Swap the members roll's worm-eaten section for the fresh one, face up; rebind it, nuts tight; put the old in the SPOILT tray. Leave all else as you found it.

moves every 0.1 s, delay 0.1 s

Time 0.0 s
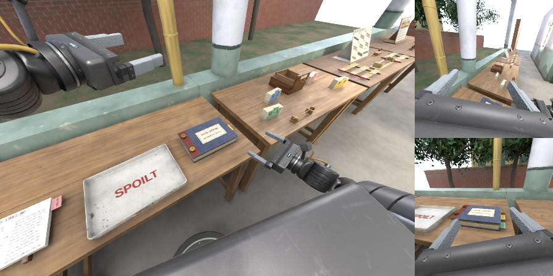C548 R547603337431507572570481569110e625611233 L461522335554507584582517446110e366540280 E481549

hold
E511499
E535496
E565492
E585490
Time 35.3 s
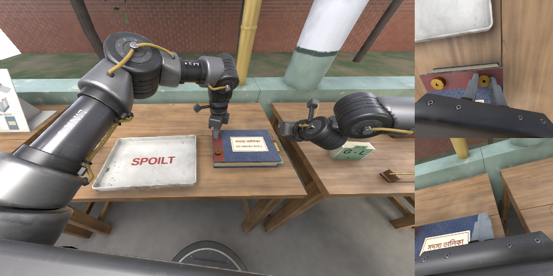C545 R575594361498557582600500502000e633530286 L508610362500600500510500599025e458525328 E506546

L498499500500437501500e501499499
L498499500500436501500e500498499
L498499500500437500500e500499500
L498499499500441500510e500501501
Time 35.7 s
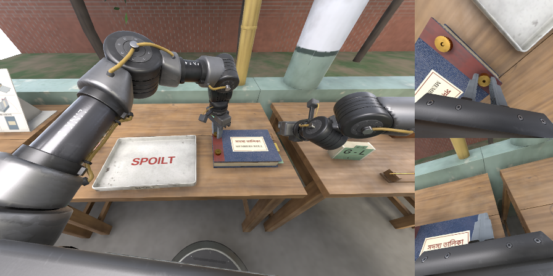C545 R575594361498557582600500502000e633530286 L508610362500600500429500571025e458524328 E506546

L498499499500462500500
L499499499500483500500
hold
L500500500500504500500
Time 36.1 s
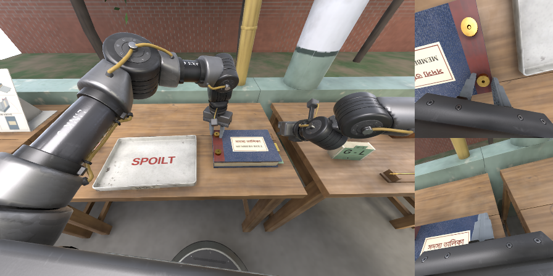C545 R575594361498557582600500502000e633530286 L508610362500600500409500542035e458525328 E506546

L500500500500525501500
L500500500500548501500e505487494
L500500499500561500500
L499499499500562500500
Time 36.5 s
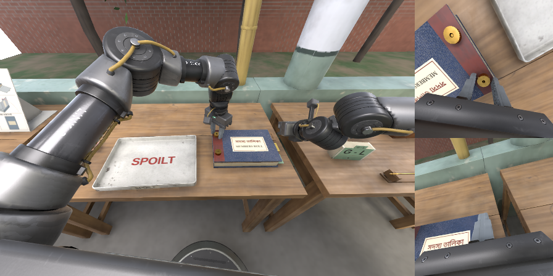C545 R575594361498557582600500502000e633530286 L508610362500600500445500583035e459521326 E506546

L500500500500563500500
L500500501500563500500
L500500500500564500500e502495498
L500499499500563500500e500499500
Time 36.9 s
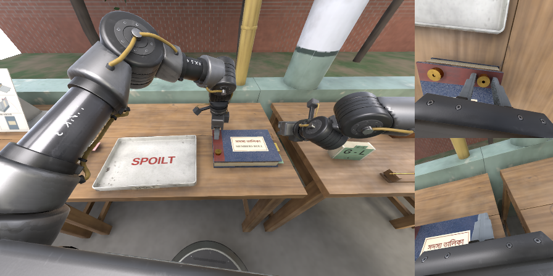C545 R575594361498557582600500502000e633530286 L508610362500600500531500595035e461517325 E506546

L499500500500562500500e499502501
L499500500500563500500e500502501
L500500500500564500500
L500500500500564500500e501498499
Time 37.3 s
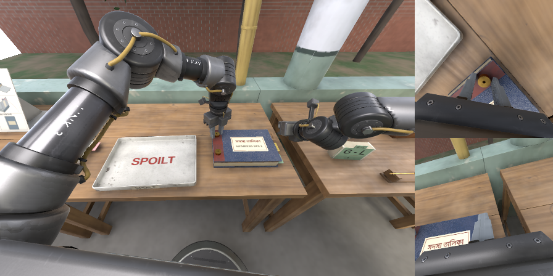C545 R575594361498557582600500502000e633530286 L508610362500600500593500537035e461517324 E506546

L500500500500563500500e500500500
L500500500500562500500e499502501
L500500500500562500500e499501500
L500500500500563500500e499501500
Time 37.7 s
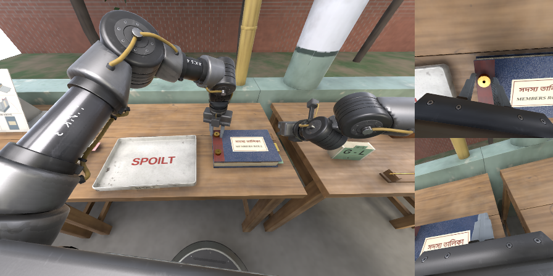C545 R575594361498557582600500502000e633530286 L508610362500600500587500451035e461517325 E506546

L500499500500563500500e499500500
L500499500500563500500e500499500
L500500500500564500500e500499500
L500500500500564500500e500500500
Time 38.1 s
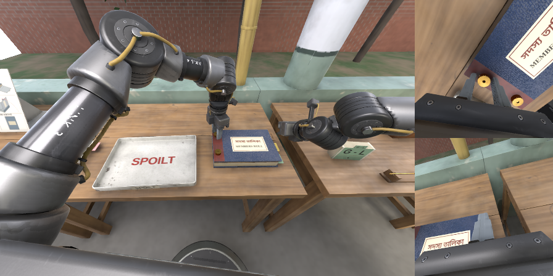C545 R575594361498557582600500502000e633530286 L508610362500600500518500402035e461517325 E506546

L499500500500564500500e499500500
L499500500500562500500e499500500
L500500500500563500500
L500500500500558500465
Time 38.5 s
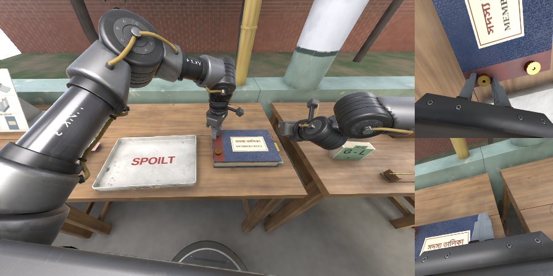C545 R575594361498557582600500502000e633530286 L508610362500600500435500424035e461516324 E506546

L500499499500539500500
L500499499
hold
hold
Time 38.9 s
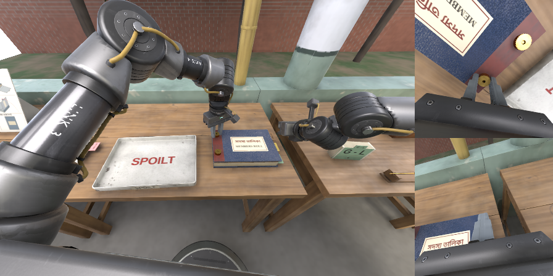C545 R575594361498557582600500502000e633530286 L508610362500600500413500450025e462514323 E506546

L500500500500500500500
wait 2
L500500500500476500500
L500500500500451500500
L500500500500438500500
